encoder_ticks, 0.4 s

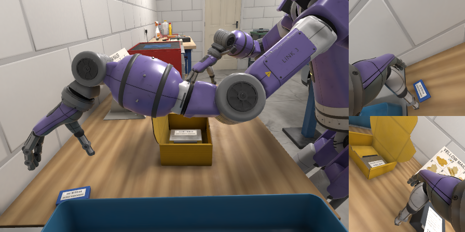R joints 52 50 -41 131 45 -74 25, 420 -121 926, 0 0 -100, 82 57 0, 96, tips 15 -12 123, 21 106 124, 4 106 125, -12 107 122. L joints 65 36 -6 66 19 -74 21, 621 477 928, 0 0 -100, -86 -52 0, 96, tips 15 13 123, 21 -106 124, 4 -106 125, -13 -107 122. Torso joints 455. Base. Camera 224 823 1210, 30 -87 -39, -95 -31 -4
2644,2620,1580,3539,2561,1202,2327,96,15,-12,123,21,106,124,4,106,125,-12,107,122,2791,2454,1984,2797,2262,1205,2285,96,15,13,123,21,-106,124,4,-106,125,-13,-107,122,455,0,0,2048

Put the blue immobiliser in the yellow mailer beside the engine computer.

2644,2620,1580,3539,2561,1202,2328,96,15,-12,123,21,106,124,4,107,126,-12,107,122,2744,2420,1980,2714,2241,1343,2288,96,15,13,123,21,-106,125,4,-106,125,-13,-107,122,455,0,0,2048
